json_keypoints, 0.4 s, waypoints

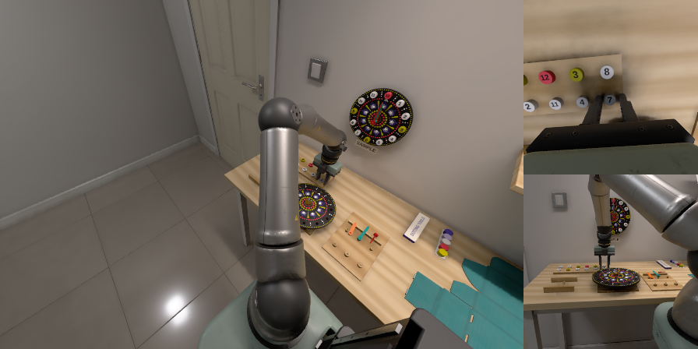R 261 -503 26, 0 0 -100, -100 -2 0, 31. Base. Camera -7 97 673, 53 -46 -72, -66 -76 0
{"arm": {"points": [261.0, -503.4, 146.3, 286.8, -502.7, 26.3, 235.4, -503.7, 26.2]}, "base": [0.0, 0.0, 0.000]}

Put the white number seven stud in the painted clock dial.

{"arm": {"points": [260.9, -503.3, 146.8, 271.1, -503.0, 26.8, 250.7, -503.4, 26.8]}}
